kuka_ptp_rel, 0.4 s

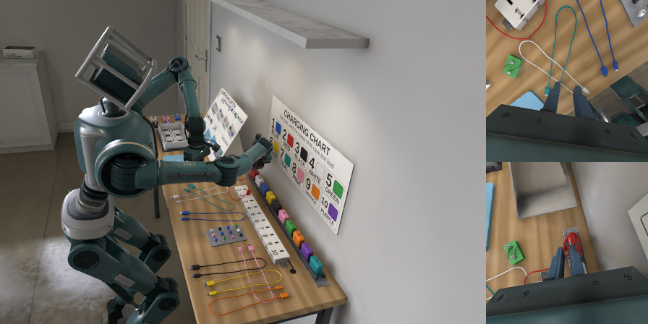R joints 83 3 -91 49 -69 56 -54, 592 103 84, 7 60 -80, 100 -1 8, 11. L joints 122 19 -118 123 -74 59 40, 326 37 123, 3 -4 -100, -80 -60 0, 26. Torso joints 307. Base. Camera 34 -1231 910, 31 82 -49, 94 -32 6

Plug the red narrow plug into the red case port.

R: PTP_REL {A1 -0.79, A2 -4.96, A3 1.35, A4 -9.84, A5 1.31, A6 2.14, A7 -5.23}
R: GRIP(0.1)
L: PTP_REL {A1 -0.02, A2 -0.01, A3 -0.01, A4 -0.05, A5 0.02, A6 0.01, A7 -0.05}
